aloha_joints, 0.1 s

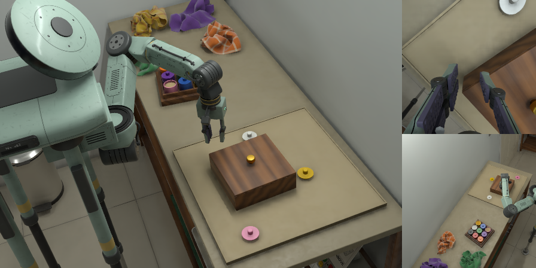R joints -76 109 69 134 -118 -91 -118, 535 18 122, 0 1 -100, 83 -55 -1, 33. Torso joints 618. Base. Camera 201 -1272 1290, 16 74 -65, 94 -31 -12
[-1.330, 1.908, 1.204, 2.344, -2.061, -1.590, -2.062, 0.28, 0.618, 0.000, 0.000, 0.000]

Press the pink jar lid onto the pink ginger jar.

[-1.157, 1.909, 1.208, 2.348, -2.064, -1.578, -2.238, 0.28, 0.619, 0.000, 0.000, 0.000]
